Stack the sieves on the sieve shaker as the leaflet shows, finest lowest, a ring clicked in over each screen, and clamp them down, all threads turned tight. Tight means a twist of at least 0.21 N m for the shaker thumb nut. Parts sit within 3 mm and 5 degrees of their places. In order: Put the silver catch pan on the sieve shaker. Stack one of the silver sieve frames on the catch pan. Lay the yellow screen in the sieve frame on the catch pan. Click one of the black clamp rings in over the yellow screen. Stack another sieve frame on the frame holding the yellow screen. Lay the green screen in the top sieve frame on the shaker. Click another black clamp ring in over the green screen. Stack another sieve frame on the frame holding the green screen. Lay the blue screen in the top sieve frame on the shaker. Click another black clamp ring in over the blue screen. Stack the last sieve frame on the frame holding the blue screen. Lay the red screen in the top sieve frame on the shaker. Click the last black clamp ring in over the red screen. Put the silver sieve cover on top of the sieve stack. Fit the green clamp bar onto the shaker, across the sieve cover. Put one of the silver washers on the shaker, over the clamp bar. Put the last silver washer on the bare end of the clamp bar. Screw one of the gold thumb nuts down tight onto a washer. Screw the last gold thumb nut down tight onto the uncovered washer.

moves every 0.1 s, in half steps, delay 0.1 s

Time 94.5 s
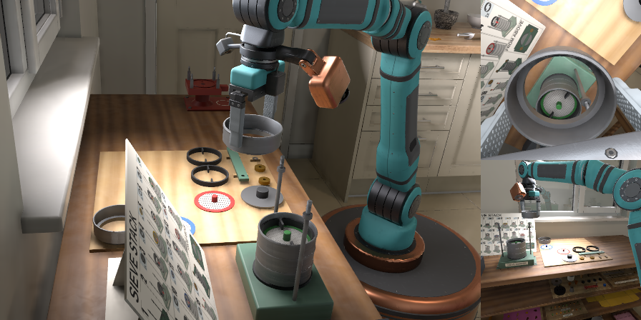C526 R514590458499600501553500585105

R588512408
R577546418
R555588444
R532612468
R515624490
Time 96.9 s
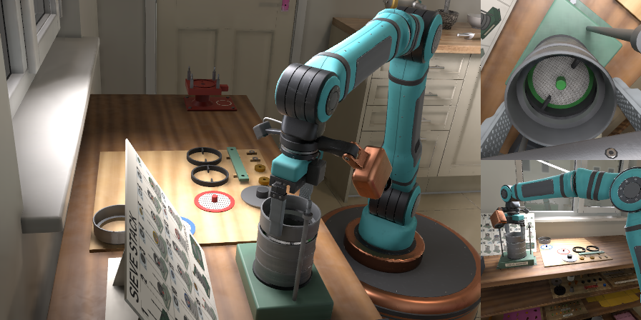C526 R531622440500600500552500585105

hold
hold
hold
R501500503500500500510
hold
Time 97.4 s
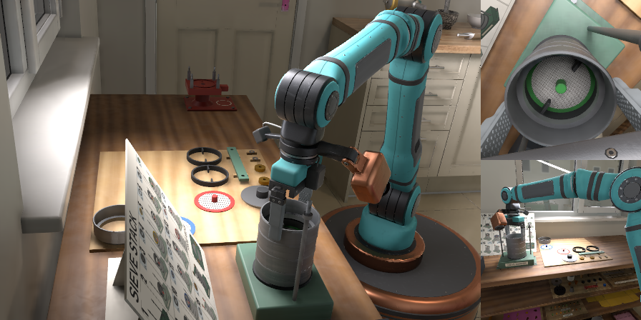C526 R531624440500600500552500585105

hold
hold
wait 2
R502478501
R502454501
R501418503
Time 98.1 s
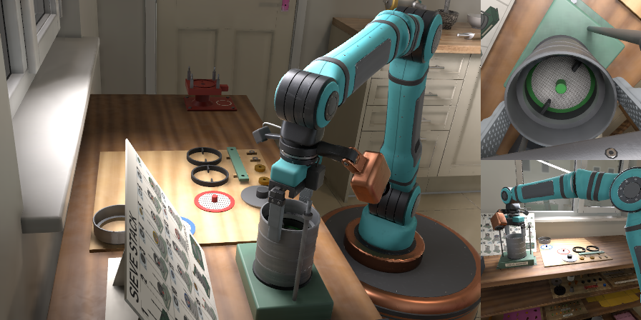C526 R531623440500600500552500585110

R499392506
R492374521
R484374539
R471396574
R457428602
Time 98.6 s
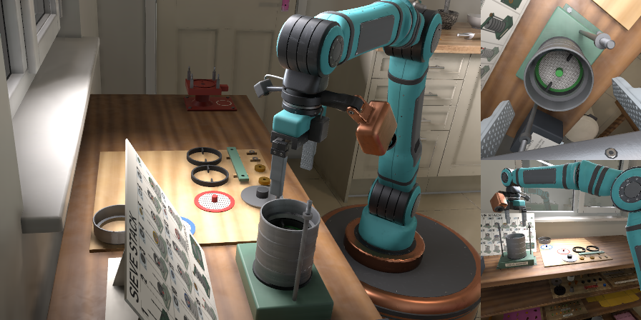C526 R529601444500600500552500586110

R444466622
R437500625502500501460
R432532618502500501460
R431558608502500501460
R430576598
